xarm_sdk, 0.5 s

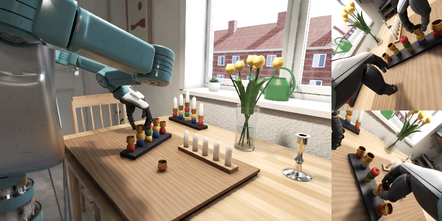R 432 -11 125, 1 1 -100, 79 -61 0, 23, tips 15 27 124, 24 65 125, 6 66 125. L 519 160 125, 0 0 -100, -64 76 0, 52, tips 15 -13 124, 24 -80 126, 6 -80 125. Base. Camera 19 -706 374, 60 77 -23, 79 -62 0
right.set_servo_cartesian([432.2, -10.8, 125.4, 179.7, -0.7, 52.4])
right.set_gripper_position(208)
right.move_thumb(14.6, 26.8, 124.3)
right.move_index(24.3, 64.8, 125.4)
right.move_middle(6.1, 65.7, 124.9)
left.set_servo_cartesian([519.4, 160.1, 124.6, -179.9, -0.1, -139.9])
left.set_gripper_position(459)
left.move_thumb(15.1, -13.3, 124.2)
left.move_index(23.8, -80.4, 125.7)
left.move_middle(6.5, -79.9, 125.1)
base.move(0.0, 0.0, 0.0)

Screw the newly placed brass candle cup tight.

right.set_servo_cartesian([432.1, -11.4, 125.5, 180.0, -0.3, 96.2])
right.set_gripper_position(316)
right.move_thumb(14.8, 21.1, 124.4)
right.move_index(24.2, 71.8, 125.6)
right.move_middle(6.1, 72.0, 125.3)
left.set_servo_cartesian([519.4, 160.2, 124.3, -179.9, -0.2, -139.9])
left.move_thumb(15.2, -13.2, 124.2)
left.move_index(23.8, -81.0, 125.1)
left.move_middle(6.5, -80.1, 125.2)
base.move(-0.1, 0.0, 0.0)
